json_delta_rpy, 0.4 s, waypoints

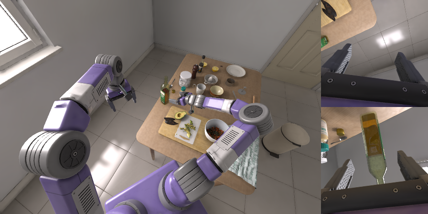R 501 -428 178, 81 17 -56, -19 98 2, 94. L 452 -69 393, 0 0 -100, 0 100 0, 94. Camera 33 -36 906, 50 -28 -82, -49 -87 0

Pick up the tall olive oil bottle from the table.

{"right": {"position": {"x": 13.7, "y": -3.9, "z": -23.9}, "rotation": {"roll": 1.4, "pitch": -14.1, "yaw": 1.3}}, "left": {"position": {"x": 0.0, "y": 0.1, "z": -0.1}}}
